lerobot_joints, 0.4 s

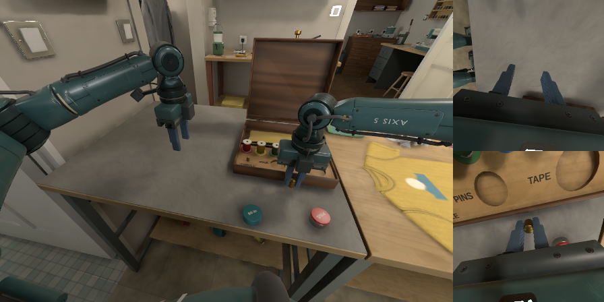R joints 106 27 -108 96 -77 78 65, 467 -94 36, 0 1 -100, 0 -100 -1, 17. L joints 93 45 -77 94 93 -106 -41, 485 229 115, 0 1 -100, 100 -1 0, 49. Torso joints 253. Base. Head 12 38. Camera 114 18 394, 77 16 -61, 21 -98 0
{"right_j1.pos": 105.5, "right_j2.pos": 27.4, "right_j3.pos": -107.6, "right_j4.pos": 95.8, "right_j5.pos": -76.8, "right_j6.pos": 78.4, "right_j7.pos": 65.1, "right_grip.pos": 15, "left_j1.pos": 93.0, "left_j2.pos": 44.9, "left_j3.pos": -77.0, "left_j4.pos": 93.9, "left_j5.pos": 92.9, "left_j6.pos": -105.6, "left_j7.pos": -41.2, "left_grip.pos": 44, "t1.pos": 253.1, "forward.pos": 0.0, "left.pos": 0.0, "turn_left.pos": 0.0, "pan.pos": 11.9, "tilt.pos": 37.9}

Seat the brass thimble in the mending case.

{"right_j1.pos": 109.1, "right_j2.pos": 26.2, "right_j3.pos": -106.5, "right_j4.pos": 93.9, "right_j5.pos": -73.0, "right_j6.pos": 81.2, "right_j7.pos": 64.1, "right_grip.pos": 14, "left_j1.pos": 93.0, "left_j2.pos": 44.9, "left_j3.pos": -77.0, "left_j4.pos": 93.9, "left_j5.pos": 92.9, "left_j6.pos": -105.5, "left_j7.pos": -41.3, "left_grip.pos": 44, "t1.pos": 253.5, "forward.pos": 0.0, "left.pos": -0.1, "turn_left.pos": 0.0, "pan.pos": 11.9, "tilt.pos": 37.9}
